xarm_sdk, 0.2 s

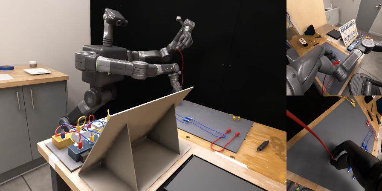R 474 190 890, -31 -3 -95, 94 -15 -30, 8, tips 15 36 124, 23 58 125, 7 59 125, -10 40 61, -20 39 55. L 452 206 1246, -35 -39 -85, -74 67 0, 9, tips 15 -34 124, 23 -59 125, 6 -57 125, -10 -43 56, -22 -42 51. Base. Camera 811 -949 1292, -43 84 -32, 87 48 8
right.set_servo_cartesian([474.4, 190.2, 890.4, -162.5, 4.1, 82.5])
right.set_gripper_position(67)
right.move_thumb(15.1, 35.9, 124.0)
right.move_index(23.5, 58.1, 125.3)
right.move_middle(6.7, 58.7, 124.7)
right.move_ring(-9.6, 39.9, 60.7)
right.move_little(-20.5, 39.1, 54.8)
left.set_servo_cartesian([451.6, 205.8, 1246.5, 180.0, -32.0, -131.9])
left.set_gripper_position(81)
left.move_thumb(15.0, -33.9, 124.1)
left.move_index(22.8, -59.0, 125.0)
left.move_middle(5.8, -57.1, 125.4)
left.move_ring(-9.8, -42.5, 55.8)
left.move_little(-21.9, -41.9, 50.6)
base.move(0.0, 0.0, 0.0)

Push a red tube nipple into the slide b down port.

right.set_servo_cartesian([477.2, 182.5, 921.1, -162.7, 4.0, 82.5])
right.set_gripper_position(0)
right.move_thumb(17.0, 48.0, 119.9)
right.move_index(22.0, 50.4, 122.4)
right.move_middle(6.3, 53.7, 122.8)
right.move_ring(-9.7, 40.0, 58.6)
right.move_little(-20.5, 39.1, 53.1)
left.set_servo_cartesian([456.0, 223.9, 1230.3, 181.8, -30.7, -138.3])
left.set_gripper_position(0)
left.move_thumb(14.8, -43.9, 121.2)
left.move_index(22.8, -55.5, 123.9)
left.move_middle(5.8, -51.5, 123.2)
left.move_ring(-9.9, -42.8, 55.7)
left.move_little(-21.2, -41.1, 51.0)
